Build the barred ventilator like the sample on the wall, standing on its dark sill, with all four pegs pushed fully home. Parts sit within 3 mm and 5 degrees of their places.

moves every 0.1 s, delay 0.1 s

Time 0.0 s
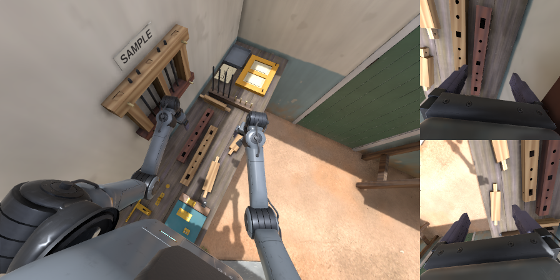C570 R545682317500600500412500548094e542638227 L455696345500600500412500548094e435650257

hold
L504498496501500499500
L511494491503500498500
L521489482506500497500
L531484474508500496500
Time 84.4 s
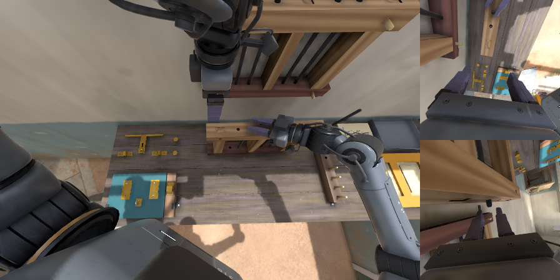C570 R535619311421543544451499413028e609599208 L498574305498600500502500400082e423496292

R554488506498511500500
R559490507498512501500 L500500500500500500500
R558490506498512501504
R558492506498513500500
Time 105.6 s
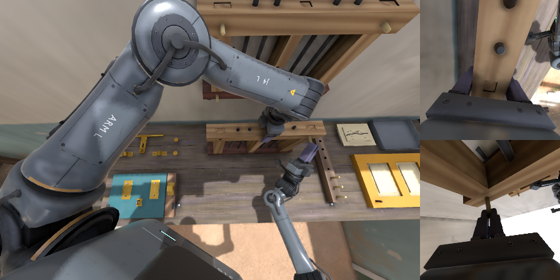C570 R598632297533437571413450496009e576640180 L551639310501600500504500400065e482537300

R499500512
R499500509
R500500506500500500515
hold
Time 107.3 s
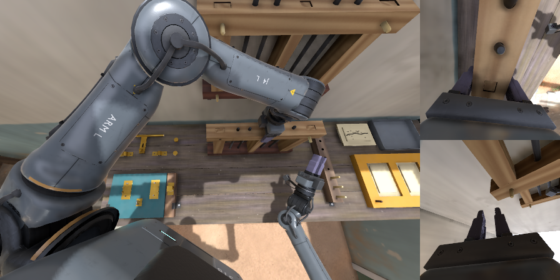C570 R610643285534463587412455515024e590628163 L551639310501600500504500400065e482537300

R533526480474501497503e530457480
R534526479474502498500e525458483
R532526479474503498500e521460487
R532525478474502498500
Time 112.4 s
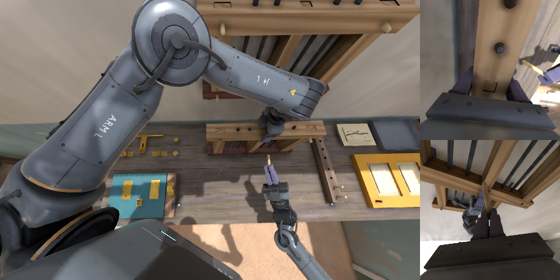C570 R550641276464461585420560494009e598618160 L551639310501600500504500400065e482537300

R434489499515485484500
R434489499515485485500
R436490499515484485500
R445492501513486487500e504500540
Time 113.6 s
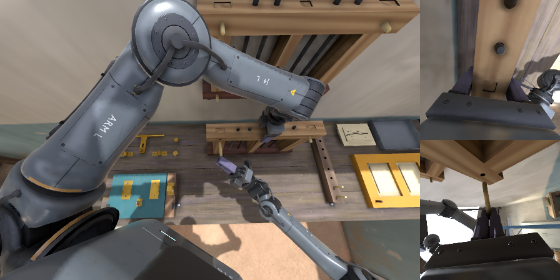C570 R504633280424456547449586498009e597623189 L551639310501600500504500400065e482537300

R500500500
R500500501
R500500504
R500500508499501500500
R500500510499502500500
R499500509
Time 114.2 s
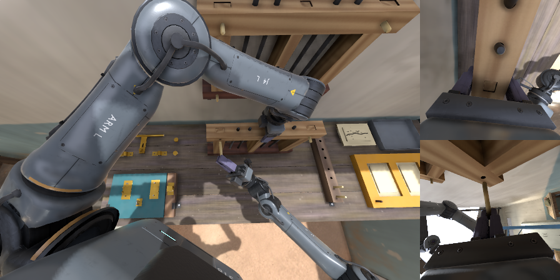C570 R504633282424457548449586498009e597623190 L551639310501600500504500400065e482537300

R499500508
R500500508
R500500507
R500500504
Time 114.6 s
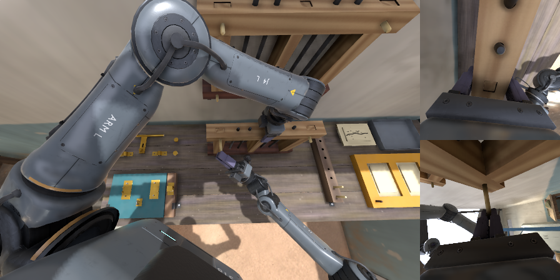C570 R504633286424457549449586498009e596624192 L551639310501600500504500400065e482537300

R500500502
hold
R500500500
hold
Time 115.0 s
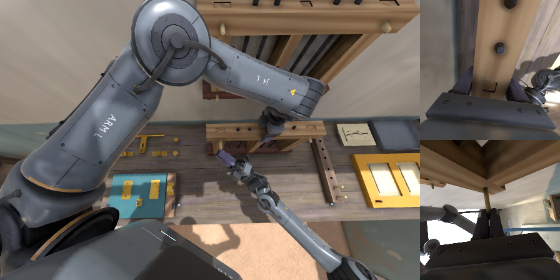C570 R504633287424457549449586498009e595625193 L551639310501600500504500400065e482537300

hold
hold
R500500499
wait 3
R500500501
R500500503
R500500507
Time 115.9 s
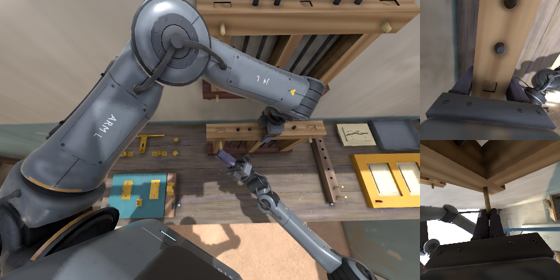C570 R504633287424457549449586498009e595625193 L551639310501600500504500400065e482537300

R500500511
R500500513
R499499513
R499500513
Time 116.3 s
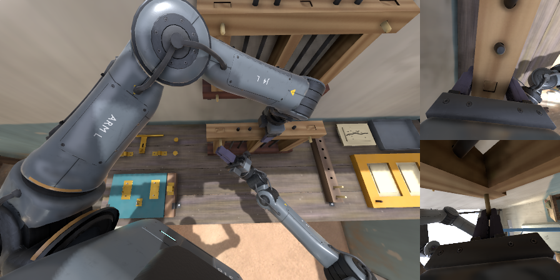C570 R504633291424457549449586498009e594625196 L551639310501600500504500400065e482537300

R499500512
R500500508
R500500504500500500515
hold
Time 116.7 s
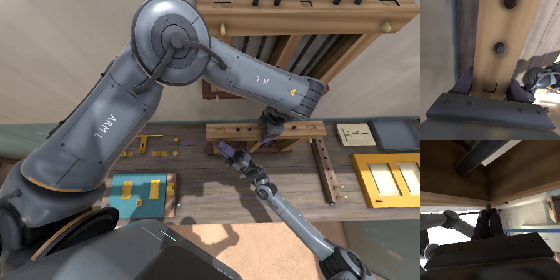C570 R504633296424457549449586498009e592626199 L551639310501600500504500400065e482537300

R500500501
hold
hold
hold
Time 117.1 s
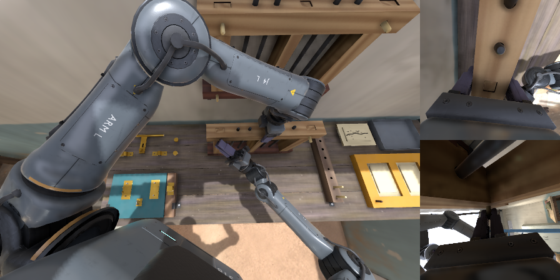C570 R504633297424457549449586498017e592626199 L551639310501600500504500400065e482537300

hold
hold
R500501499500499500500
R500501499501498499476
hold
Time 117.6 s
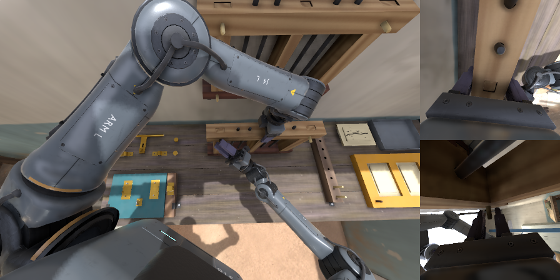C570 R504633297424457548450586498024e592626199 L551639310501600500504500400065e482537300

hold
R499500499
hold
hold
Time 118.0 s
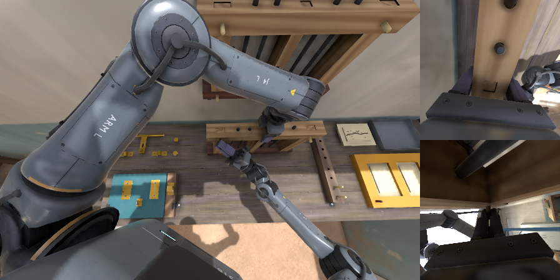C570 R504633297423457547450587498008e592626200 L551639310501600500504500400065e482537300

hold
R500500501
R500500502
R500500503
R500500503500500500516
hold
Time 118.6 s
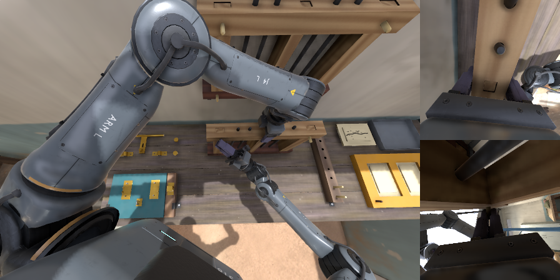C570 R504633297423457547450587498008e592626200 L551639310501600500504500400065e482537300

hold
hold
hold
hold
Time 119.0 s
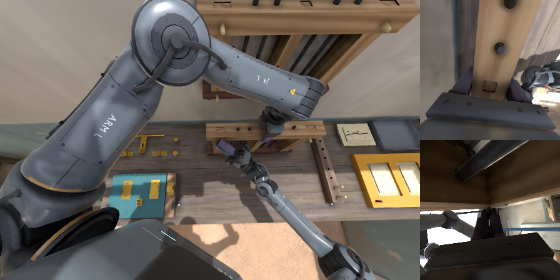C570 R504633298423457547450587498014e592626201 L551639310501600500504500400065e482537300

hold
hold
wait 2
R502502491
R506503482
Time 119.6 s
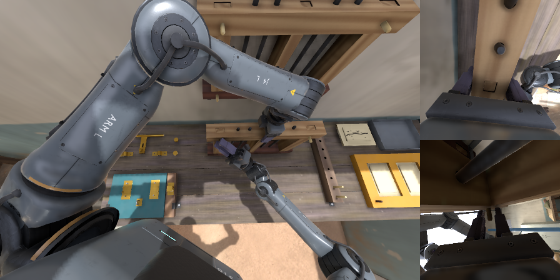C570 R504633298423457547450587498024e592626201 L551639310501600500504500400065e482537300

R516507476498503495500
R527511477496506489500
R538514481494509484500
R545516486493511480500
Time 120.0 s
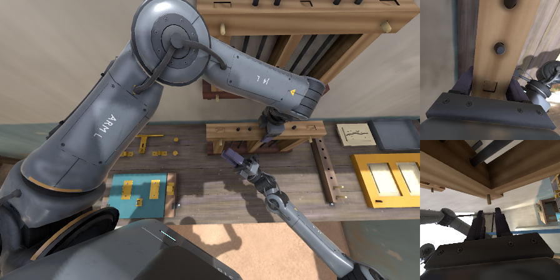C570 R513637288422468554460592497024e599621191 L551639310501600500504500400065e482537300

R548517489492512478500e529458469
R549518489492512477500
R549517489492512477500
R549518488492512477503
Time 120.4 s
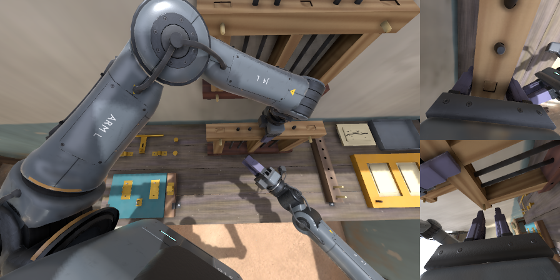C570 R534644283429501570492599490024e612603177 L551639310501600500504500400065e482537300

R550517488492512477500
R550517488491512478506
R551516488492513478500
R552516487492513477500
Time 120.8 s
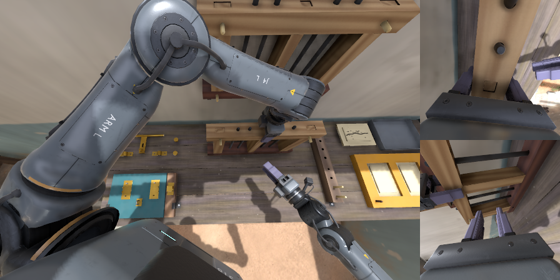C570 R557652278449533580523594476030e616589164 L551639310501600500504500400065e482537300

R552516487491512477500
R552515487492512478504
R553514486492513477500
R553514485491513477500
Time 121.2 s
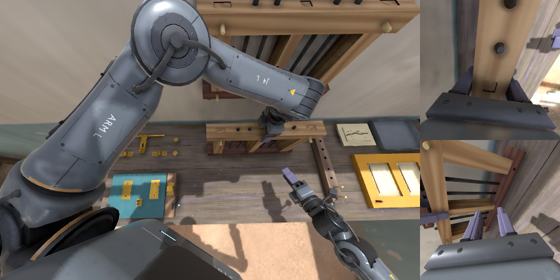C570 R581659272481555581548578459034e615580156 L551639310501600500504500400065e482537300

R553514485492512478500
R553513485492512478500
R553512485492513477500
R553512485492513477500
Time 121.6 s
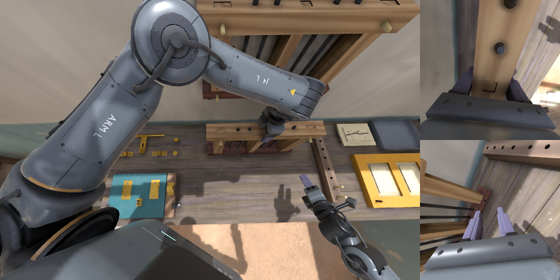C570 R604664265517566574561552440034e615577153 L551639310501600500504500400065e482537300

R553512484492513477500e502506508
R553511484492513477500e502510511
R552509485492513477500
R549510483492512478500
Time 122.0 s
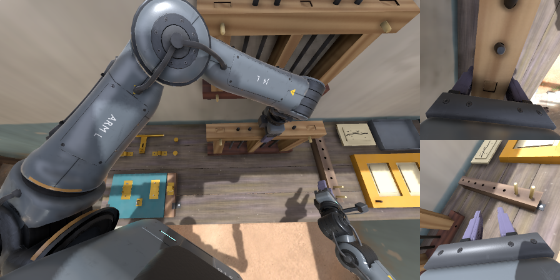C570 R628669258553561559561521424034e615580155 L551639310501600500504500400065e482537300

R540508487494510482500
R528505491496507487500
R514503496498504493500
R504501499
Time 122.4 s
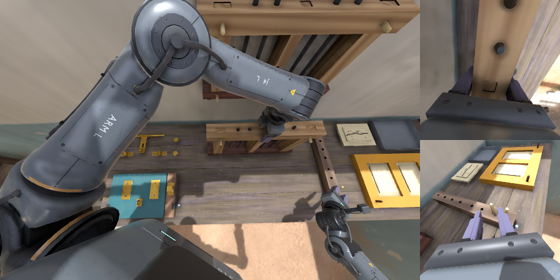C570 R644672253573551546553501415034e615587161 L551639310501600500504500400065e482537300

hold
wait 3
R500500501
hold
hold
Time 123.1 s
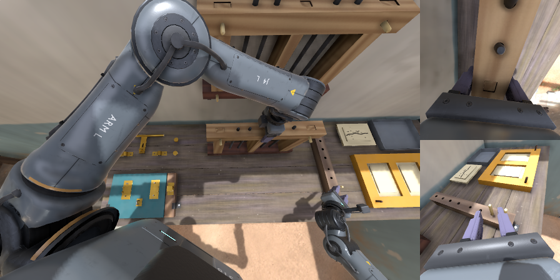C570 R644672253574550545552500415034e615588161 L551639310501600500504500400065e482537300

hold
R508505505499500500500
R516510510
R520512513
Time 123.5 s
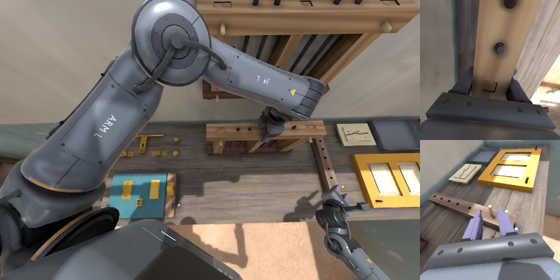C570 R647674255574550545552500415034e615589162 L551639310501600500504500400065e482537300

R521514511500500500466
R517511509
R510507506
R504504503
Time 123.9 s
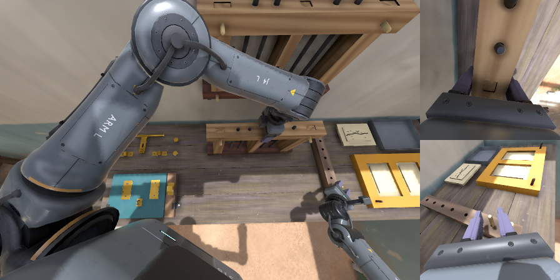C570 R654679259574550545552500415026e615592167 L551639310501600500504500400065e482537300

hold
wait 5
R500501499
hold
hold
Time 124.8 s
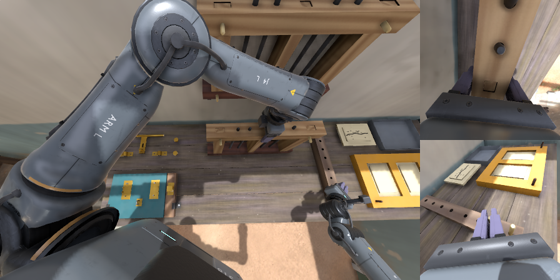C570 R655680260574550545552500415009e615593168 L551639310501600500504500400065e482537300

R500493499
R500485499
R500475500
R498471500500501502500
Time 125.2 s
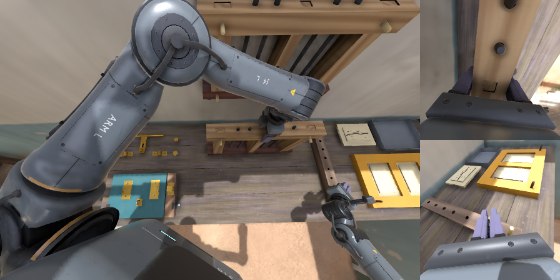C570 R655675260574551545552500415008e615591166 L551639310501600500504500400065e482537300

R495478501502505505500
R490489503505509509500
R484502505508513513500
R480510505509517517500
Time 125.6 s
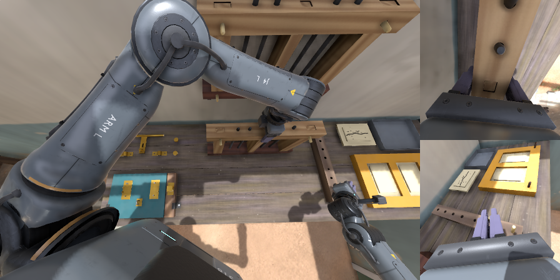C570 R652667260572556541543509410008e616586163 L551639310501600500504500400065e482537300

R478514506509518518500
R478516506509518518500
R477517505510519519500
R476516506510519519500e496518515
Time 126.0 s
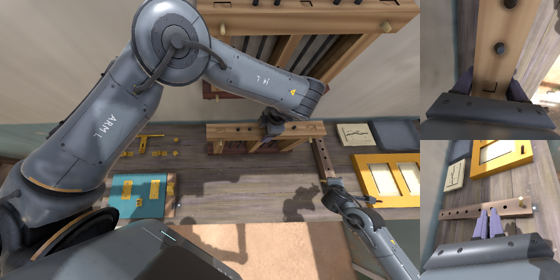C570 R642674263565569531513531406008e615592167 L551639310501600500504500400065e482537300

R476515506510518519500
R477514507509518519500
R476516506509519519500
R476515507510519519500
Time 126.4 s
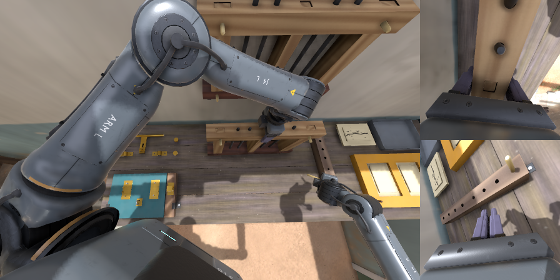C570 R632680266551582526476543413008e613600173 L551639310501600500504500400065e482537300

R476514508510518518500
R476514508510518518500
R476514508510518519500
R476514508510518519500
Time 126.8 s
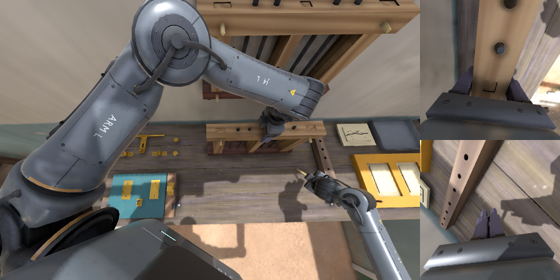C570 R621687269534590527441543432008e610607176 L551639310501600500504500400065e482537300

R476513509510518518500
R476513509510518518500
R476513509510518519500
R476513509510518519500
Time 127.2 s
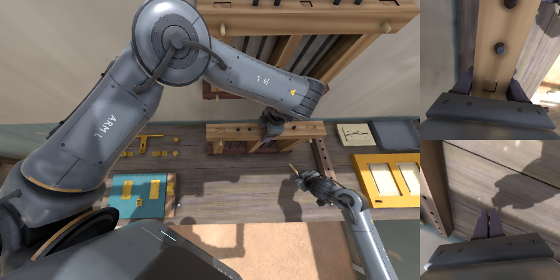C570 R610693273516593534414530458008e606612176 L551639310501600500504500400065e482537300

R477512509510518518500
R478511510510517517500
R481509510508515515500
R485507510506512512500
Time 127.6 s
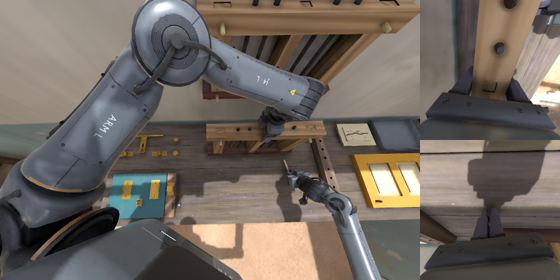C570 R600698277502589545401509486008e602618172 L551639310501600500504500400065e482537300

R491504511504507507500
R495502511502503503500
R498501510
R500501507
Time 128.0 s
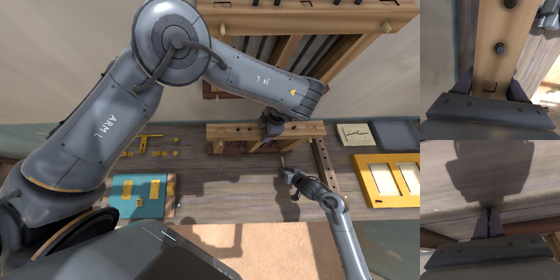C570 R597699282498587549400500496008e598622173 L551639310501600500504500400065e482537300

R500500504
hold
R500500499
hold
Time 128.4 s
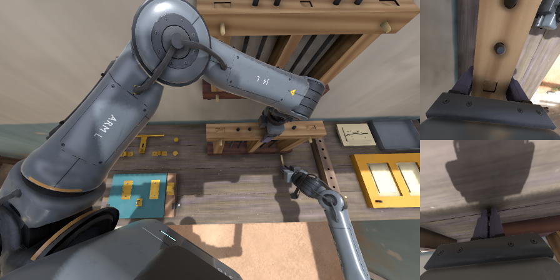C570 R597699284498587549400500496008e598623175 L551639310501600500504500400065e482537300

hold
hold
R500500504501500500500
R500500508
R500500510
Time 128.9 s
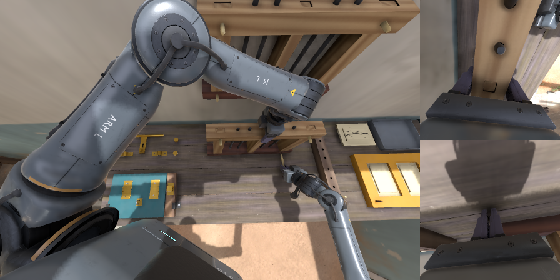C570 R597699285498587550400500496008e598623175 L551639310501600500504500400065e482537300

R500500510
R500499509
R500500508
R499500506
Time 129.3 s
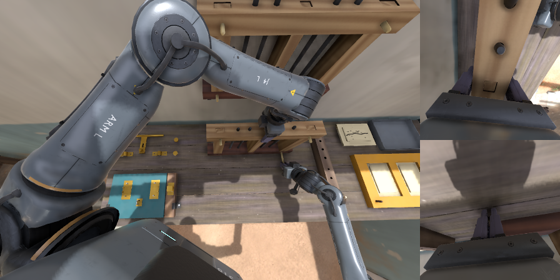C570 R597699289498586550400500496008e597624179 L551639310501600500504500400065e482537300

R499500504
hold
hold
hold
R500500502
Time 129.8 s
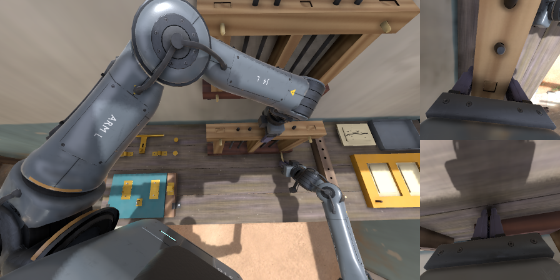C570 R597699291498586550400500496009e596624181 L551639310501600500504500400065e482537300

R500500504
R500500508
R499500511
R499500513
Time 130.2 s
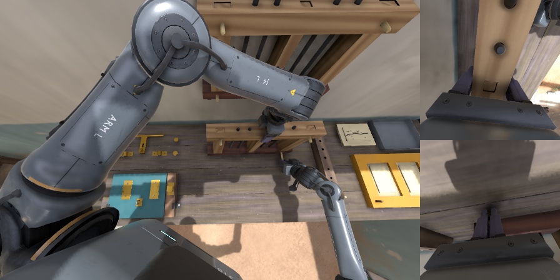C570 R597699293498586550400500496009e596625183 L551639310501600500504500400065e482537300

R500500514
R499500513
R499499512
R500500508
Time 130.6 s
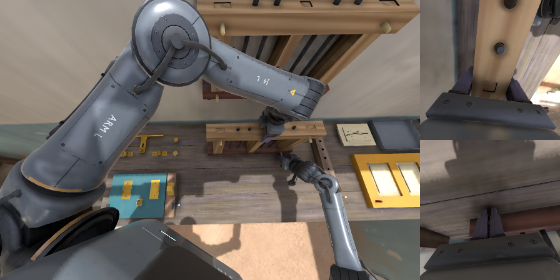C570 R596699299498587550400500496009e595626189 L551639310501600500504500400065e482537300

R500500506500500500515
hold
hold
hold
hold
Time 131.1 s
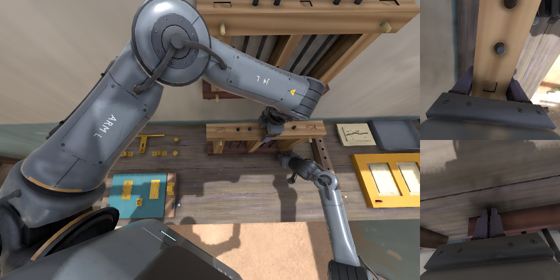C570 R596699301498587550400500496009e594626192 L551639310501600500504500400065e482537300

hold
hold
hold
hold
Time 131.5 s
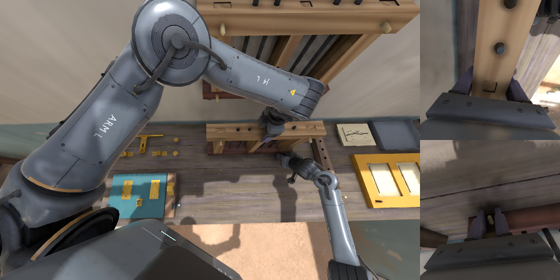C570 R596699301498587550400500496024e594626192 L551639310501600500504500400065e482537300

hold
R500497490
R501494480500499499500
R506493472497496495500e513489479
R510492471495491491500
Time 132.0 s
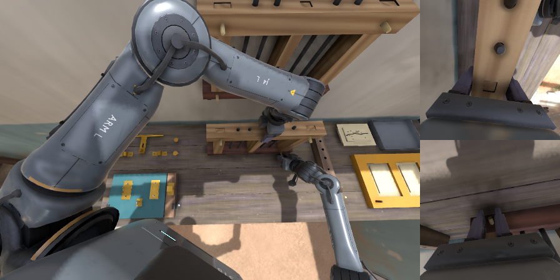C570 R597698297498587550400500495024e596625187 L551639310501600500504500400065e482537300

R515491473493486486500
R517492475490483483500
R519492478489482482500
R520492479490482481503
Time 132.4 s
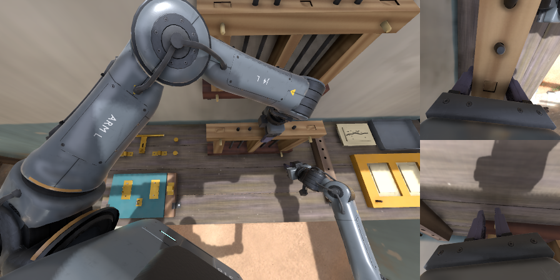C570 R603694285507591541405519475024e602618182 L551639310501600500504500400065e482537300

R520492478490481481500
R519492478489481482505
R520491478489482481500
R520491478490482481500
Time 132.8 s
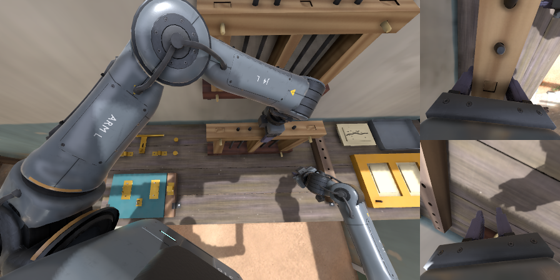C570 R612690275523592531425537446029e607612180 L551639310501600500504500400065e482537300

R520491478490482482500
R520490479490482481505
R520490480490482481500
R519490480490482481500
